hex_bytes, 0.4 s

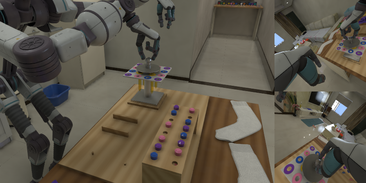R 51 321 999, -1 100 2, 99 2 -12, 15, tips 21 33 153, 25 82 156, 9 55 79. L 161 225 1294, 1 100 0, -63 1 78, 17, tips 22 -32 153, 23 -85 155, 9 -54 93. Base. Camera 571, 0 45 89, 100 1 0

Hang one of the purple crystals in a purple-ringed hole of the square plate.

7FF80176B800800800C367FC7AF80D7E78607FD8007F9897800800800800800800DBE800800800800800800800800800800800800
